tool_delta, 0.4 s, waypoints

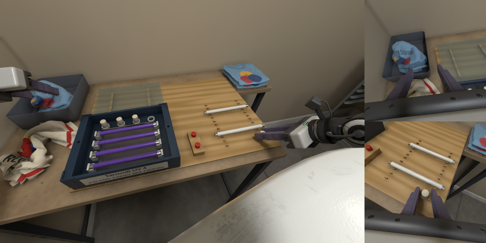R 305 435 345, -36 76 54, 84 1 55, 33. L -469 288 399, -16 71 69, 97 0 23, 70. Base. Head -28 47. Camera 1273, 0 73 68, 100 0 0

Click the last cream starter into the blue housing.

R505500495500500500467 L500500500 E500500
